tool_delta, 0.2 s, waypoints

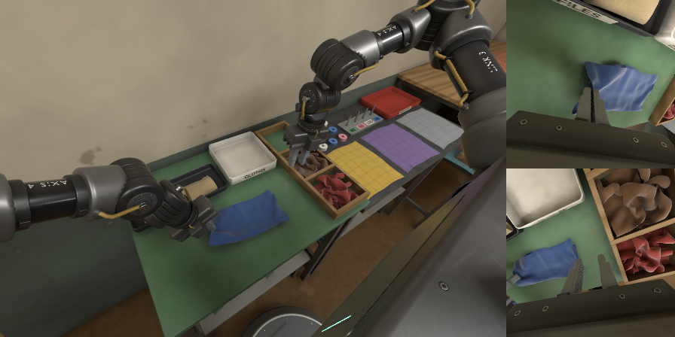R 153 480 474, -8 100 -6, 92 10 38, 26. L -93 572 300, 32 91 25, 77 -40 50, 3. Base. Camera 615, 3 74 67, 100 -5 0

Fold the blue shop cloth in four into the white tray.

R486448531503499483500 L501451495501500500503 B499500500
